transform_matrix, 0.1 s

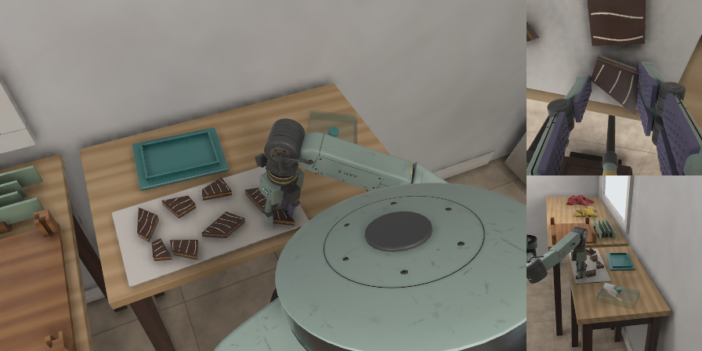R 498 -149 40, 0 0 -100, 1 -100 0, 44. Base. Camera 62 224 888, 51 -37 -78, -58 -82 2
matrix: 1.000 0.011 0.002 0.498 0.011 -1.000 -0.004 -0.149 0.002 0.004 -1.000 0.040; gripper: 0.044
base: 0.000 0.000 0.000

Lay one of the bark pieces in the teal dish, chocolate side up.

matrix: 1.000 0.010 0.003 0.498 0.010 -1.000 -0.003 -0.149 0.003 0.003 -1.000 0.046; gripper: 0.039
